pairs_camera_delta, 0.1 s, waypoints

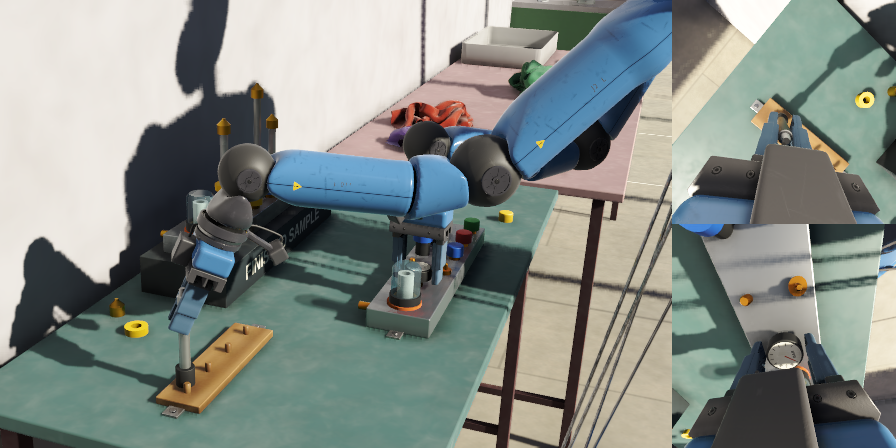R 139 81 1494, -3 94 35, 92 16 -36, 56. L -209 128 1190, -42 87 25, -17 -35 92, 19. Base. Camera 655, 3 -94 -35

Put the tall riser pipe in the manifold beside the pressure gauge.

R: position x=+0 y=-11 z=-5 rotation rx=+0.1 ry=+0.2 rz=+0.1 | L: position x=+0 y=-11 z=-3 rotation rx=+0.0 ry=+0.4 rz=+0.3 grip=-19 | base forward=+0 left=+0 turn_left=+0.0
